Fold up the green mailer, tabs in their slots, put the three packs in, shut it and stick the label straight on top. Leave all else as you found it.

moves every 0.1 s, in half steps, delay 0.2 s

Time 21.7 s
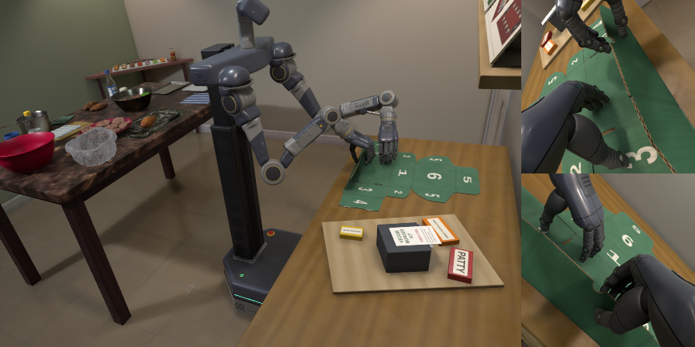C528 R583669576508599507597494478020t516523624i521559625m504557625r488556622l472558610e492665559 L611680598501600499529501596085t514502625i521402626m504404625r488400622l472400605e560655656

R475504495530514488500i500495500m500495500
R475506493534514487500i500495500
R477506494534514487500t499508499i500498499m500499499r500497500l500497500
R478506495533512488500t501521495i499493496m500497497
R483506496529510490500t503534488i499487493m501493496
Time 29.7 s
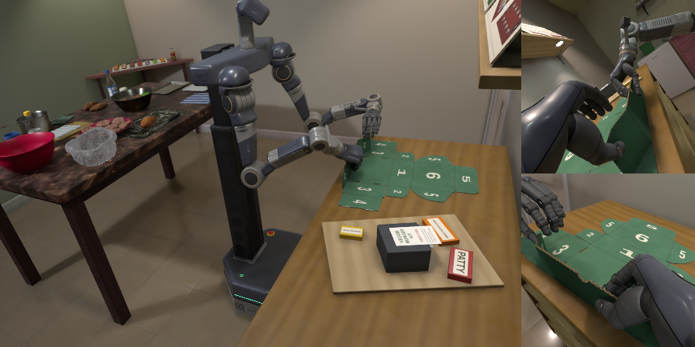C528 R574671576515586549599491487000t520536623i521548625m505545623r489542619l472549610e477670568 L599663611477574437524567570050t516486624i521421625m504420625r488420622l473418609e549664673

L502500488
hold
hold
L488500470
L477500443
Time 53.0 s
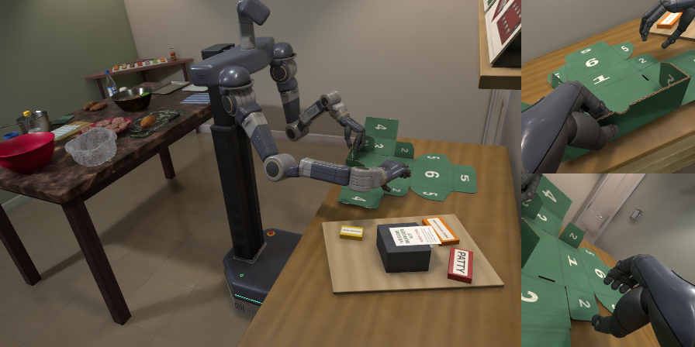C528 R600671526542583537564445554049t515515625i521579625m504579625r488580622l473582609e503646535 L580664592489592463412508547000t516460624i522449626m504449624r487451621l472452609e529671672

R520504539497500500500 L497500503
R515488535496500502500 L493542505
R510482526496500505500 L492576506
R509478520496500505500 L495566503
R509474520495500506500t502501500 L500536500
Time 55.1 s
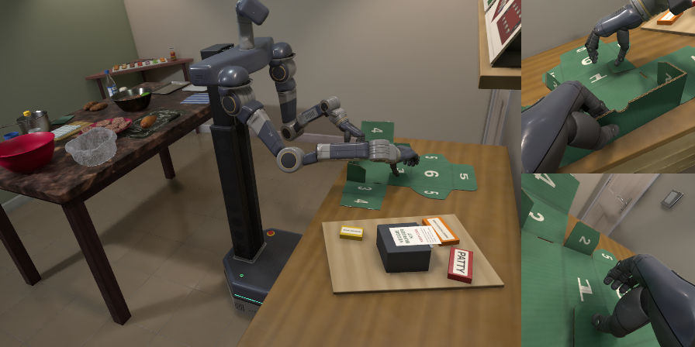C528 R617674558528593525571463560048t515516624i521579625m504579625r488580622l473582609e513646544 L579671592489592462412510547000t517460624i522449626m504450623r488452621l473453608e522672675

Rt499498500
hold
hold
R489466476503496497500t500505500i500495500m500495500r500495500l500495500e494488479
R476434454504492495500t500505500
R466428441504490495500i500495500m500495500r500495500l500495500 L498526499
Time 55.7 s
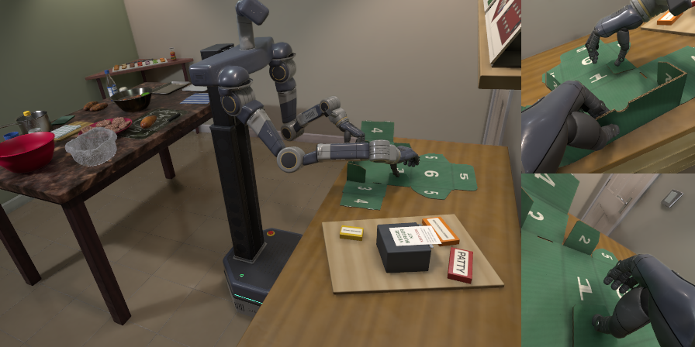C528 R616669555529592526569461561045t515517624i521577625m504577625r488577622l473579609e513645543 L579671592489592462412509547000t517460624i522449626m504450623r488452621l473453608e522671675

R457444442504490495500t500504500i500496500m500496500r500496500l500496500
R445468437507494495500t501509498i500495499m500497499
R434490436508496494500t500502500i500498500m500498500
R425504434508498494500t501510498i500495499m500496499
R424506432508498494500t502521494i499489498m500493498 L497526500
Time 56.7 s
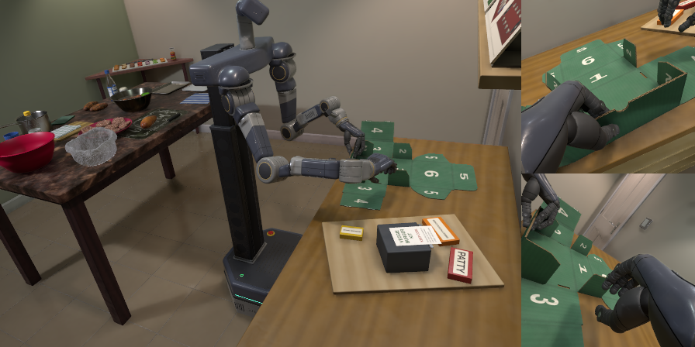C528 R582661522538585538559447560032t515524624i521571626m504571625r488572622l473574609e493648532 L579671592490592462412510547000t517460624i522449626m504450623r488452621l473453608e522671675

R435532460505498497500 L494524501
R446554484 L494506501
R458568507 L496484499
R474558523500500500500 L497464500
R489534530 L497450503
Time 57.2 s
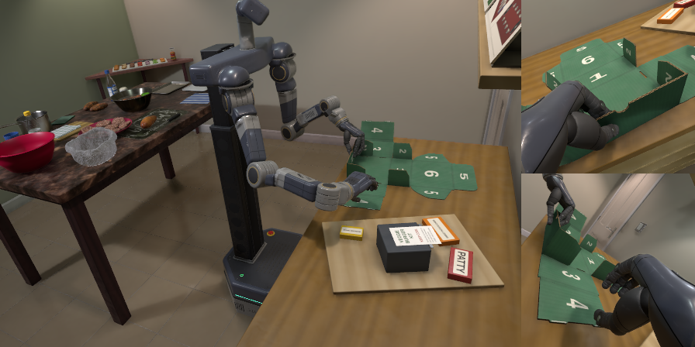C528 R565674515540582542557442558034t515523624i521571626m504571625r488572622l473574609e485652533 L579669592488592463412508547000t517460624i522448626m504449624r487451621l473452609e523671674

R502508538500498500500 L496466505
R512492546501496498500 L497492503
R516478547504492495500 L495530503
R515468541507490495500t502503500 L492560504
R514466540507492495500t502503500 L495554503
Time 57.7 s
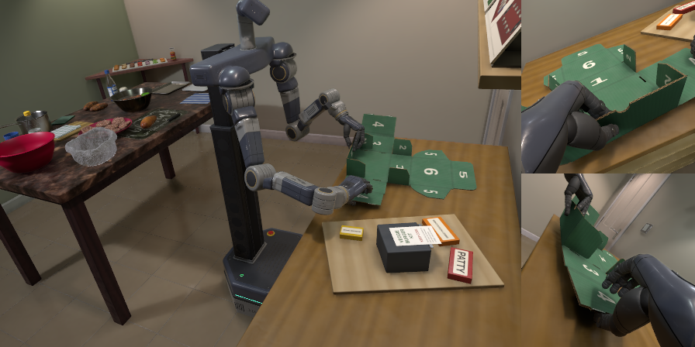C528 R567674524540580544554441559036t514520624i521571626m504571625r488572622l473574609e484657539 L578666592489592464412508547000t517460624i522448626m504450624r487452621l473452608e526671673

R514466543507496495500t501503500e501504508 L500532500
R516466547503498497500t501503500 L503526500
R520466545499500502500 L504528498
R525462549495500506500
R525458552491500508500
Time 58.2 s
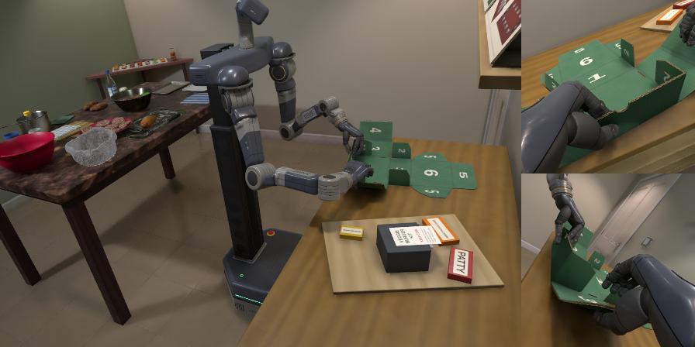C528 R571664535540578548550437560035t515522624i521571626m504571625r488572622l473574609e485658541 L579671592490592462412510547000t517460624i522449626m504450623r488452620l473453608e521671676

R526460557487500510500t501504500
R528460557484500513500
R528462557483500514500t501503500
R527466556483500514500
R522468549484502513500
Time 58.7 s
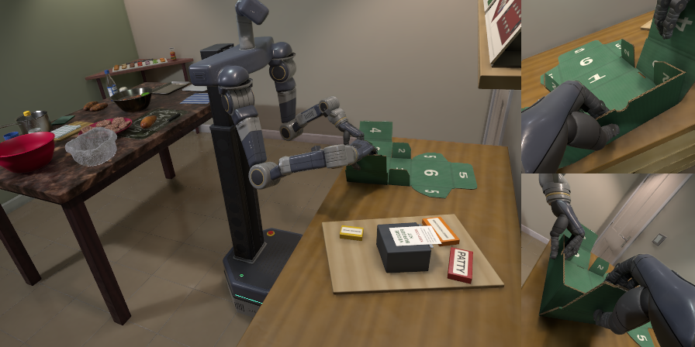C528 R577654549531587537556451567034t516522625i521571626m504571625r488572622l473574609e489657541 L579671592490592462412510547000t517460624i522448626m504450623r488452620l473453608e521671675

R521464538484506513500t500503499
R514452517489512514500
R510444500491516514500e524464468
R512448495495520519500
R518456494498522524500
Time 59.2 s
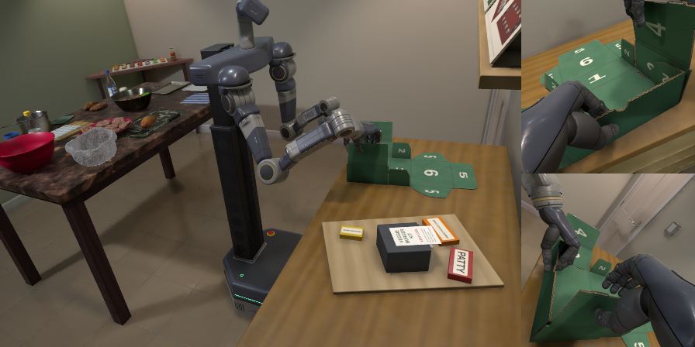C528 R581642557521595524567468567032t516524624i521571626m504571625r488572622l473574609e497650535 L579671592490592462412510547000t518460624i522448626m504450623r488452620l473453608e521671675

R521458496498524527500t499500500
R521462496498522527500
R514478499499514517500t500498500
R506492499
hold
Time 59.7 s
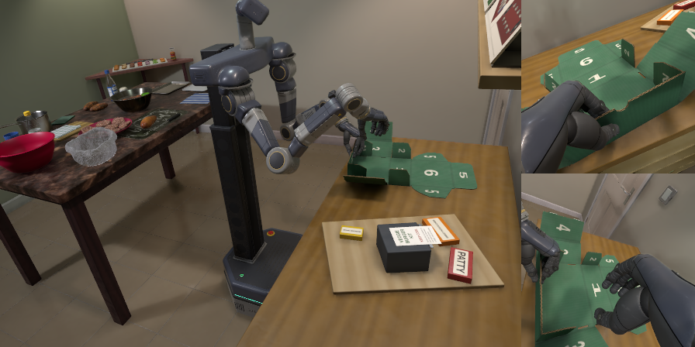C528 R585632555504598520583486554032t515524624i521571626m504571625r488572622l473574609e506637530 L579671592490592462412510547000t518460624i522448626m504450623r488452620l473453608e521671675

hold
hold
Rt500493502i500510500m500504501
Rt498474501i500527497m500518500r499511500l499504500
Rt499457493i500545489m500538494r499526499l499513499
Rt498453484i500543485m500545488r500545490l496536488
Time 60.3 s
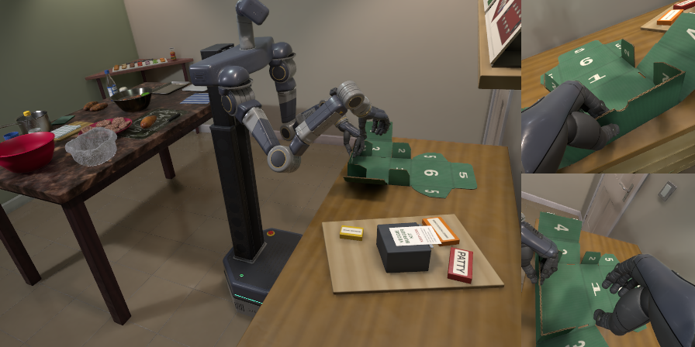C528 R585632555504598520583486553050t515514626i521582626m504577626r488574622l472575609e506637530 L579671592490592462412510547000t518460624i522448626m504450623r488452620l473453608e521671675

Rt499465482i500533484m500538485r501542486l494543477
Rt498482487r501529487l498531480
Rt502494494i500507495m500512492l502513489
Rt502498497r500508494l503505495
R503502500502502501500t502503503i500494505m500496504r500497503l502500500
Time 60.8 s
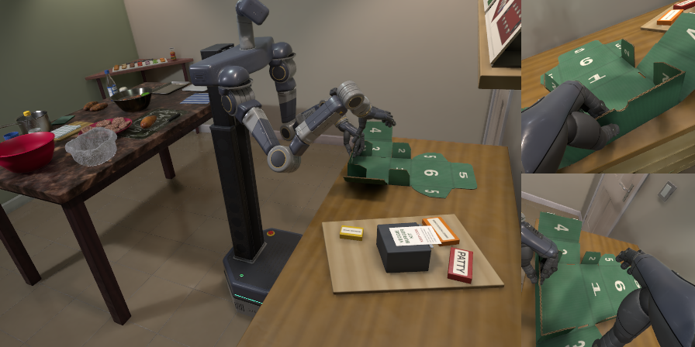C528 R585632555504598520583486553096t513465608i521630607m504628610r488626608l468621588e506637530 L579671592490592462412510547000t518460624i522448626m504450623r488452620l473453608e521671675

R515510494506512508500t501511509i500487510m500488510r500489509l502492508 L497528500
R529520487513522516500t500512509i500487510
R535524485518528520500t500511507i500487509m500488509r500488508l501491508
R535524485518530520500i500490507m500490507r500494504
R534522484516528518500t500504502i500495503m500494503r500495503l500495504
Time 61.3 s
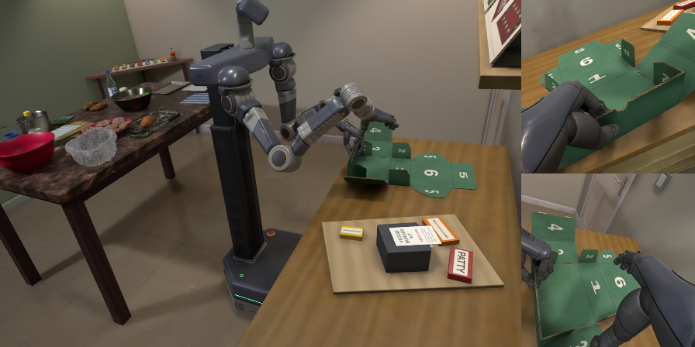C528 R589635554499597526590489543096t515474615i521618617m504619618r488618615l472615595e508637531 L579671592490592462412510547000t518460624i522448626m504450623r488452620l473453608e521671675

R534522484516528518500t500503502i500496502m500496502r500496502l500496503
R533524485518528520500t500504503
R533524485518528520500i500496502m500498501
R534524484516528518500t500511502i500490503m500494501
R533524485516528518500t500501500i500500499m500499500
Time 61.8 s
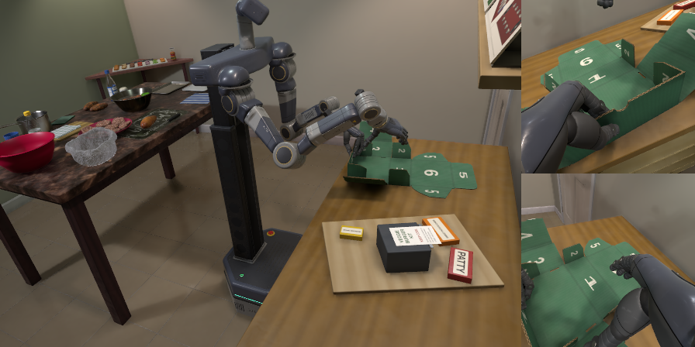C528 R598641550491590543599502517096t515482620i521609622m504610624r488610620l472608600e513635533 L579671592490592462412510547000t518460624i522448626m504450623r488452620l473453608e521671675

R533524485516530518500t501500500i500503499m500501500
R531524487516530518500t500497500
R529526487516528518500
R526532487516526518500
R520542491513522513500
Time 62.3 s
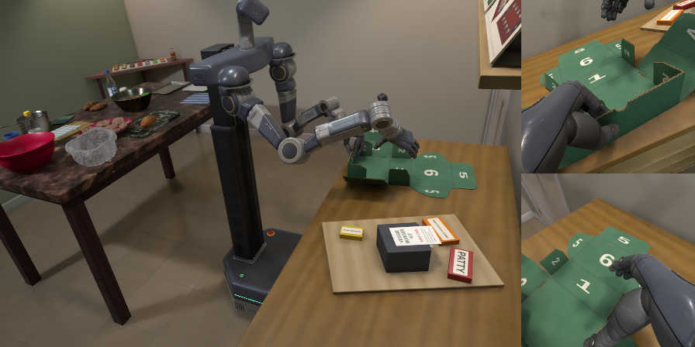C528 R606647547489579560598519491096t515485621i521609623m504609624r488610620l472607600e517632535 L579671592490592462412510547000t518460624i522448626m504450623r488452620l473453608e521671675

R518554494506518508500
R510570498503514505500e489522507
R500576503502510501500
R485552509500508500500
R475518515498506499500
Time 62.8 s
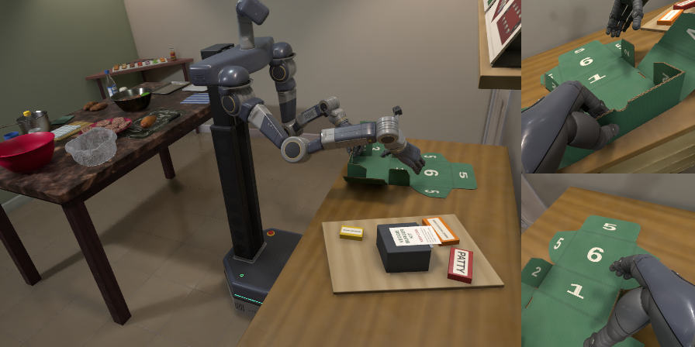C528 R611662545493573568593530477096t515485621i521609623m504609624r488610620l472607600e516636537 L579671592490592462412510547000t518460624i522448626m504450623r488452620l473453608e521671675

R466492516498508499500
R462480518500510497500
R459474521498510496500
R457474524497510497500
R453482529495512496500m499495501r500494502
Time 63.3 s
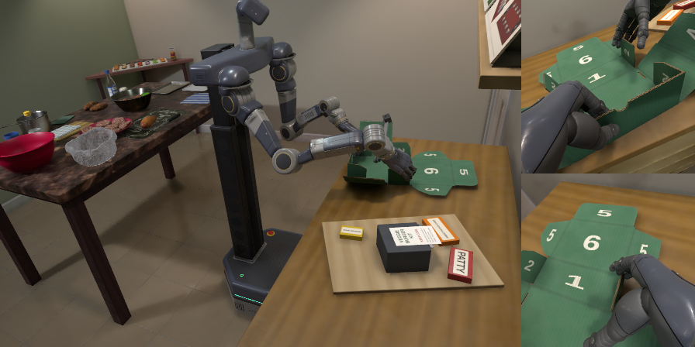C528 R603663549501574568591527469096t515485622i521609623m504613623r488613618l472607600e506647538 L579671592490592462412510547000t518460624i522448626m504450623r488452620l473453608e521671675

R450490529497514495500m499494501r500491504 L497528500
R449500531497512495500m499493502r500488505
R452508530495512493500m498492502r501488505
R455516530492514491500r502490503
R462522528492516491500m496491502e445542545
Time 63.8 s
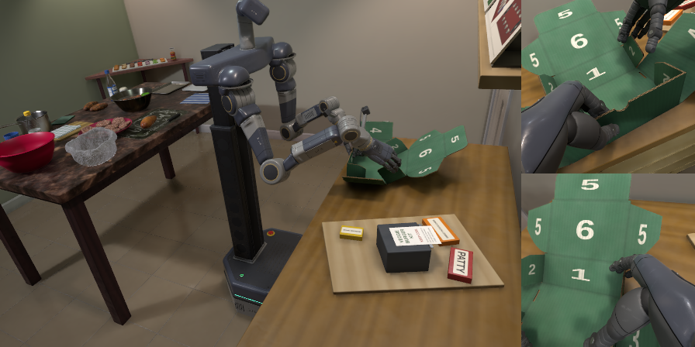C528 R591658556517577561588516455096t515485621i521609623m508613623r486612620l472607600e494658545 L579671592490592462412510547000t518460624i522448626m504450623r488452620l473453608e521671675

R476520519497510495500m495491502
Rr503493502
Rm494493502
R500512503m493494502r503495501
hold
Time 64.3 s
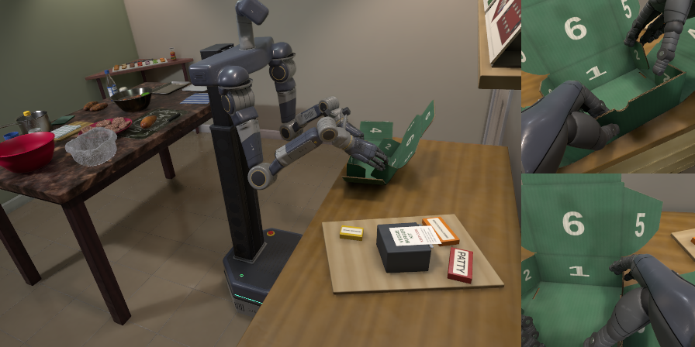C528 R586660559528578555585506448096t515485622i521609623m509608623r486608621l472607600e485664551 L579671592490592462412510547000t518460624i522448626m504450623r488452620l473453608e521671675

Rm492495502r504496501
R499512504504502508500r504497501
R494512511507514511500m491495501
R489514520510526513500m491495501r505498500
R485518521510532513500m490496501
